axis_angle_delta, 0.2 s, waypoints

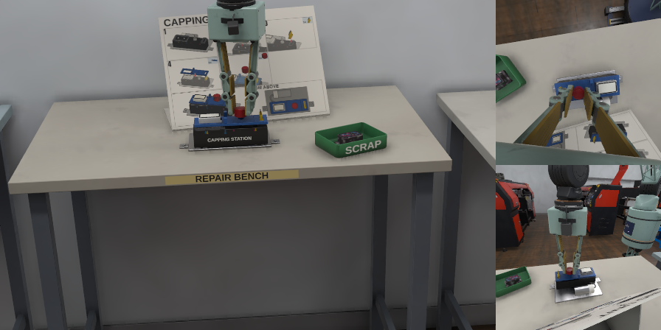R 777 503 103, 0 0 -100, -96 29 0, 28. Camera 725 -1383 702, 3 93 -37, 100 -5 -4

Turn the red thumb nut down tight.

position: 0.0 0.0 0.1; rotation: 0.00 0.00 -1.00 28.9; gripper: 0.0
